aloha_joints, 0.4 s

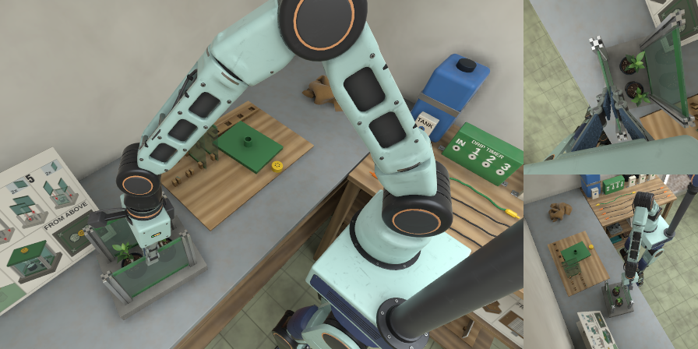R joints -26 34 19 109 -10 31 -28, 388 357 187, 3 16 -99, 98 -20 0, 3. Torso joints 438. Base. Camera 35 426 869, 39 -48 -78, -73 -69 6
[-0.459, 0.599, 0.338, 1.900, -0.175, 0.541, -0.493, 0.02, 0.438, 0.000, 0.000, 0.000]

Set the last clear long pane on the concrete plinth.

[-0.461, 0.600, 0.336, 1.900, -0.176, 0.539, -0.492, 0.12, 0.438, 0.000, 0.000, 0.000]
